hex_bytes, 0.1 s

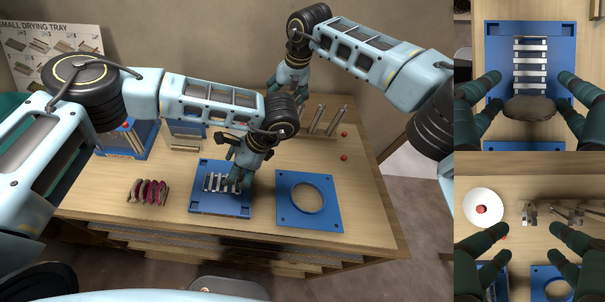R 172 411 488, 2 99 14, 99 0 -12, 43, tips 19 -30 131, 19 30 131, -19 30 131, -19 -30 131. L 18 473 277, -34 94 4, 11 0 99, 61, tips 19 39 131, 19 -39 131, -19 -40 131, -19 40 131. Base. Head 7 54. Camera 1463, 0 81 59, 100 0 0

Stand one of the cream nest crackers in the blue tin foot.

8008008008008008009B780080080080080080080080080080080080080080080080080080073980080080080080080080080D8018007ED801800800800800800
